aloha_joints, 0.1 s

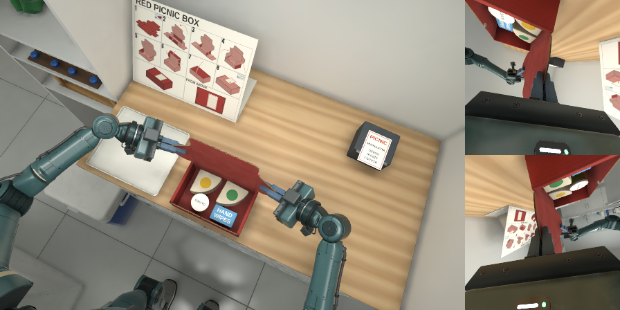R joints 31 30 -15 87 91 -76 122, 536 -144 158, 23 87 -43, -97 26 2, 2. L joints 43 42 -43 88 109 -56 121, 538 115 162, 22 -88 -42, 97 25 -1, 2. Torso joints 488. Base. Camera 317 -143 967, 31 14 -94, 41 -91 0
[0.751, 0.741, -0.755, 1.535, 1.904, -0.979, 2.107, 0.02, 0.539, 0.515, -0.267, 1.522, 1.589, -1.334, 2.130, 0.02, 0.488, 0.000, 0.000, 0.000]

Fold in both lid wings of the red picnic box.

[0.704, 0.801, -0.785, 1.680, 1.759, -0.780, 2.316, 0.00, 0.440, 0.532, -0.244, 1.672, 1.479, -1.189, 2.286, 0.00, 0.488, 0.000, 0.000, 0.000]
